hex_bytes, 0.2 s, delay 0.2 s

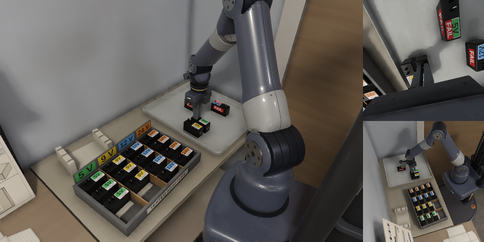R 82 645 866, 1 100 -1, 65 0 76, 6. Base. Camera 705, 2 62 79, 100 -3 0

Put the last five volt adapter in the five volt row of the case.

7F77FB67B800800800FFE800800800
